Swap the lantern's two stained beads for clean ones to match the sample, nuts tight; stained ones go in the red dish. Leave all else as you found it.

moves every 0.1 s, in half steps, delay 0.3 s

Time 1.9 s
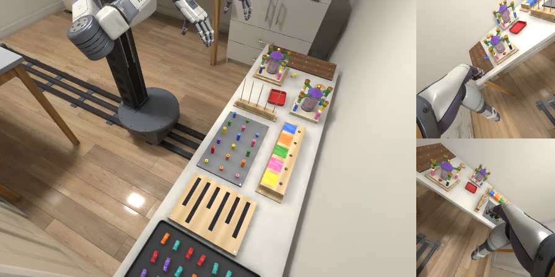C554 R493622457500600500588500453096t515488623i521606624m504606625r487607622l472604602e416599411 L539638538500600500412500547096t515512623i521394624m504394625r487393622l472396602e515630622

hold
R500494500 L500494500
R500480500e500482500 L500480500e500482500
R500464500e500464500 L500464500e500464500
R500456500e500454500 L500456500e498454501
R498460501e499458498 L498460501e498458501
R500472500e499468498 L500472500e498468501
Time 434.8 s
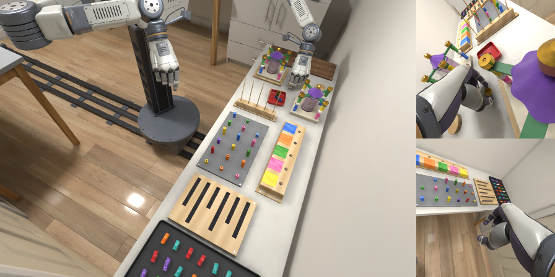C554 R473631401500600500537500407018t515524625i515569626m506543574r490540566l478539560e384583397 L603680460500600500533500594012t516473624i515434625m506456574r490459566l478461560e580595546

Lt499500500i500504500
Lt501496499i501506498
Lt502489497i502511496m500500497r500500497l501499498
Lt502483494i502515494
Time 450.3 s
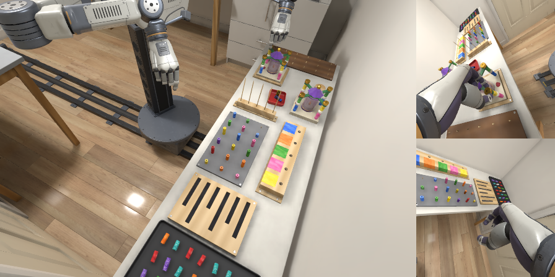C554 R473631401501600500537500407018t515524625i515569626m506543574r490540566l478539560e384583397 L581654499501600500549500587006t516468624i517438625m507455563r490457556l478458550e568590591

L499500498503608500500
L499498498503610500500
L499500498503608500500e519488411
L499500498502608499500
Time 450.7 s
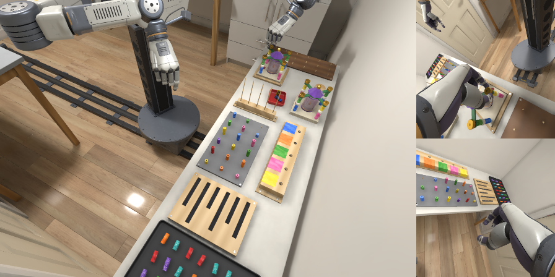C554 R473631401500600500537500407018t515524625i515569626m506543574r490540566l478539560e384584397 L581654499500600499596500529006t517468624i517438625m507455563r490457556l478458550e576586572

L499498498503608498500e509486427
L499500498503596498500
L500500500503578498500
L502498499503550498500
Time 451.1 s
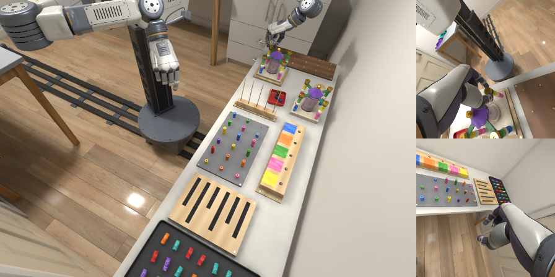C554 R473631401500600500537500407018t515524625i515569626m506543574r490540566l478539560e384584397 L581654499500600498589499455006t517468624i517438625m507455563r490457556l478458550e579584557

L500498500504522499500
hold
hold
L500500500500494500500t500490497i501510497
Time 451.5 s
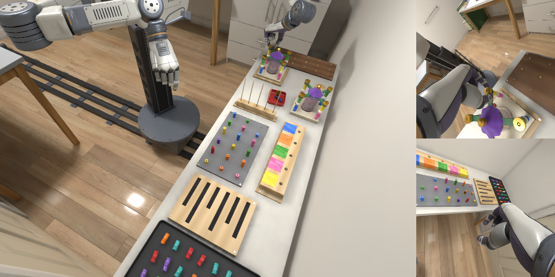C554 R473631401500600500537500407018t515524625i515569626m506543574r490540566l478539560e384584397 L581654499500600499559499419006t516468624i516437625m507455563r490457556l478458550e580584552

L500500500499486498500t500498499i500503499
L500498500499468498500t500502500i500499500e499494511
L500496500500450500500t500504500i500497500
L502496499500422500500i500496500
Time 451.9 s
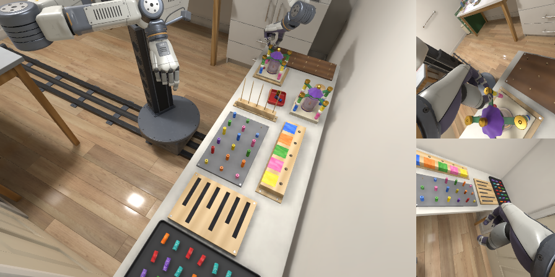C554 R473631401500600500537500407018t515524625i515569626m506543574r490540566l478539560e384584397 L581654499500600500561500420007t516468624i516437625m507455563r490457556l478458550e580584552

L500496500500400500500
L500498503500388500500e489508574
L500496503498386501500t500502500m500501504r500501502l500501501
L501496502498386501500i499500500m500502507r500502506l501502505
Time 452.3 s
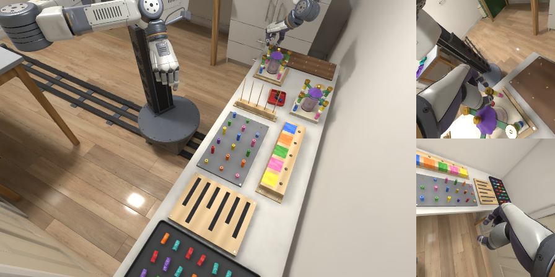C554 R473631401501600500537500407018t515524625i515569626m506543574r490540566l478539560e384584397 L581654498501600500589499454012t516472624i516433625m507455563r490457556l478458550e579585559

L500498500498386501500m500502507r500501504l500502504
L500498500500386500500m500500506r500503504l501501506
L498498501499386498500m500499505r500502504l500501504
L498500501499392498500m500500502l501501504
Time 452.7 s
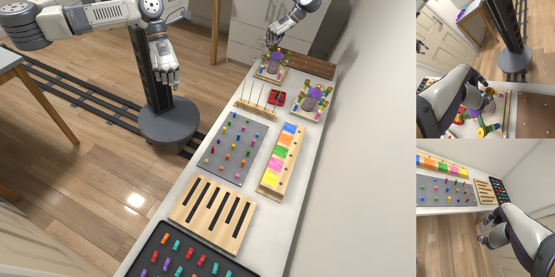C554 R473631401501600500537500407018t515524625i515569626m506543574r490540566l478539560e384584397 L581653499500600501594500533013t516473624i516432625m507457568r490459560l479460553e574587578

L498500501497398500500m500500502l500500502
L499500498497408500500r500500502
L497500500499414498500r500499501e466514541
L497500500500420500500r500499501
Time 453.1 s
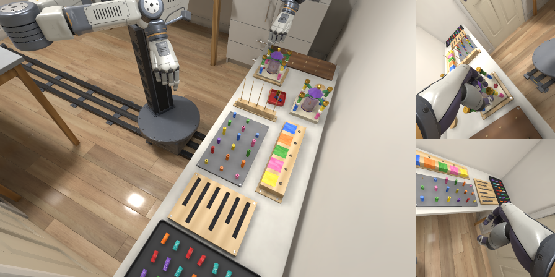C554 R473631401501600500537500407018t515524625i515569626m506543574r490540566l478539560e384584397 L581653499500600501542499591014t516473624i515432625m507457573r490461564l479461559e565591596

L500498500500422500500r500499501
L500500500500422500500
L500500500500420500500
L500500497500416500500
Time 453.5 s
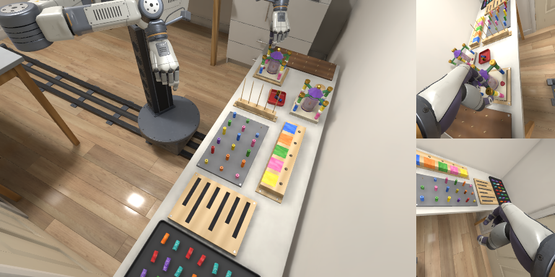C554 R473631401501600500537500407018t515524625i515569626m506543574r490540566l478539560e384584397 L580653499500600501482499598014t516474624i515432625m507457574r490460565l478461559e560593602

L502500499499410498500
L502500499499404498500
Re498500501 L502502499500394500500e557476407
L502502499500388500500
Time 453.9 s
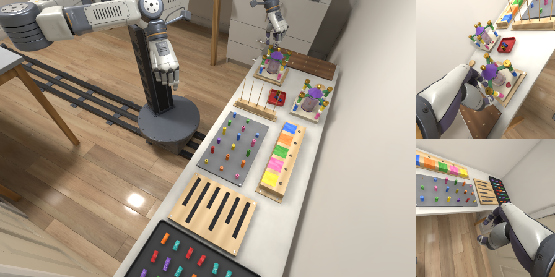C554 R473631401501600500537500407018t515524625i515569626m506543574r490540566l478539560e384584397 L580653499500600501431499572014t516474624i515432625m507457574r490460566l478461559e563592598

L503502498502384499500e556470370
L500506500503384500500
L502502499503384500500e531484384
Re498492501 L500502500503394500500
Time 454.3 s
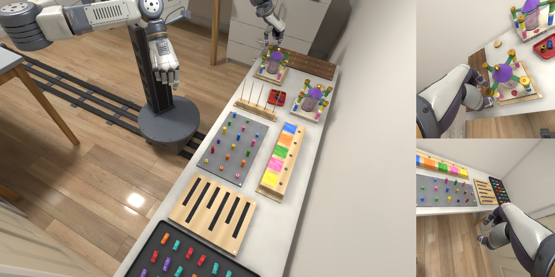C554 R473631401500600500537500407018t515524625i515569626m506543574r490540566l478539560e384584397 L581653499500600499400500505014t516474624i515432625m507457574r490460566l478461559e574587577

L500500500503412500500
L498502501501440502500
L498502501501470502500
L500500500
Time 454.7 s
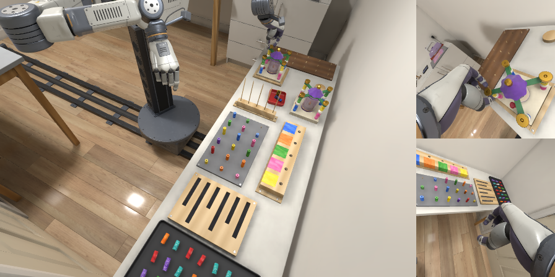C554 R473631401500600500537500407018t515524625i515569626m506543574r490540566l478539560e384583397 L581654499501600499425500434014t516474624i515432625m507457574r490460566l478461559e579585558

hold
hold
Lt500496500i500504500
hold
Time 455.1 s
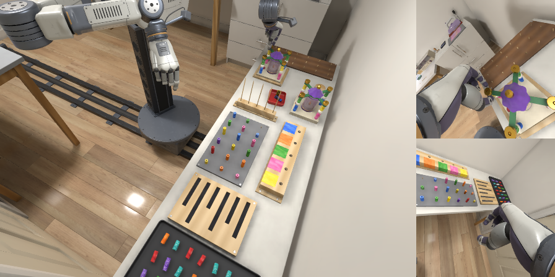C554 R473631401500600500537500407018t515524625i515569626m506543574r490540566l478539560e384583397 L581654499501600500440500420014t516474624i515432625m507457574r490460566l478461559e579586556

Lt499496500i500505500
Lt499497500i500505500
Lt500498499i500503499
Lt501491498i501509497m500500498r500500498l501500498
Lt501485495i502514494m500500497r500500497
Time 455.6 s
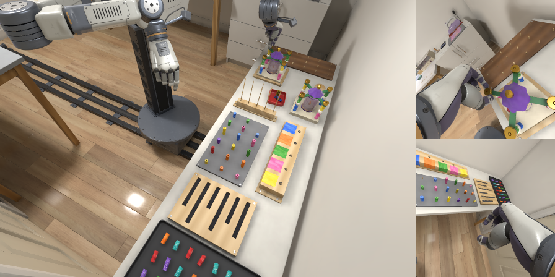C554 R473631401500600500537500407018t515524625i515569626m506543574r490540566l478539560e384583397 L581654499500600500440500420009t515470624i515436626m507457574r490460566l478461559e579586556

L497500500t501484495i502515495m500500497l501500497
Lt501484495m500500497r500500497
Li503515495m500500497r500500497l500500498
L500500500m500500497r500500497l500500498
Lm500500497r500500497l500500498
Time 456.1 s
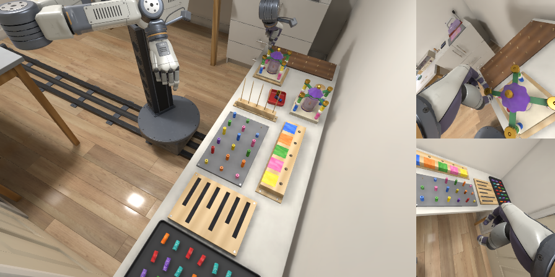C554 R473631401500600500537500407018t515524625i515569626m506543574r490540566l478539560e384583397 L581654499500600500440500420006t516468624i515438625m507456571r490460563l479461556e579586556

hold
Lm500500497r500499497l500499498
L500500500500502500500
L500500500500522500500m500500497l500499498
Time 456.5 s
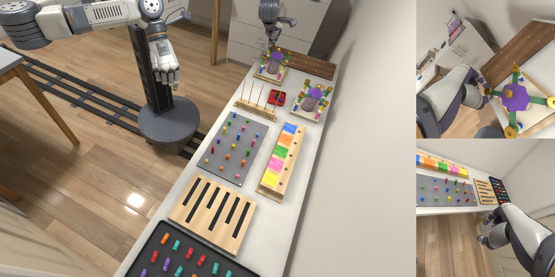C554 R473631401500600500537500407018t515524625i515569626m506543574r490540566l478539560e384583397 L581654499500600500440500420006t516468624i517438625m507456567r490460560l479461554e579586556

L500500500500546500500m500499498r499499499
L500500500500572500500t501490497i501510497r499499499l500499499
L500500500500592500500t501495499i500506499m500499499l500499499
L498500501500604500500r500498499e479504593
